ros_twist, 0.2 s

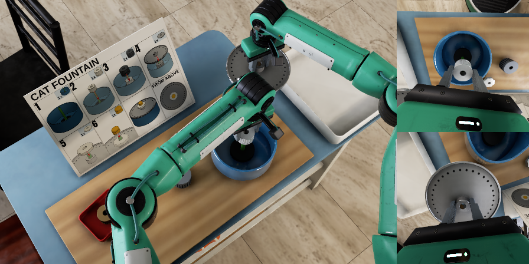R 740 -335 969, -1 0 -100, 1 100 0, 33. L 578 -206 951, 0 0 -100, 0 100 0, 45. Base. Camera 167 135 2045, 39 -19 -90, -44 -90 0

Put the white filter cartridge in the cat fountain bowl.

right_twist: {linear: {x: 0.000, y: 0.000, z: 0.000}, angular: {x: 0.00, y: 0.00, z: 0.00}}
right_gripper: {position: 0.001}
left_twist: {linear: {x: 0.005, y: 0.000, z: -0.173}, angular: {x: 0.00, y: 0.00, z: 0.00}}
left_gripper: {position: 0.035}
cmd_vel: {linear: {x: 0.000, y: 0.000}, angular: {z: 0.00}}
